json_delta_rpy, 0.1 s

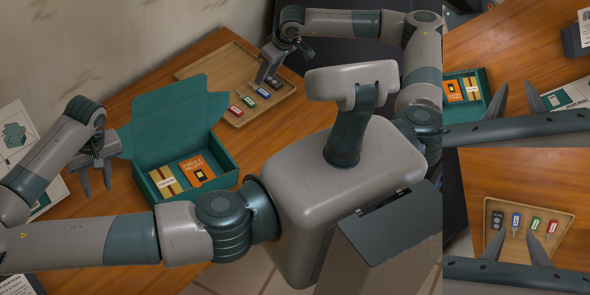R 667 -271 87, 24 8 -97, -27 96 1, 49. L 441 362 183, 0 0 -100, 0 100 0, 40. Base. Camera -455 596 1420, 54 -35 -77, -49 -87 5

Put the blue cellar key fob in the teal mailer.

{}
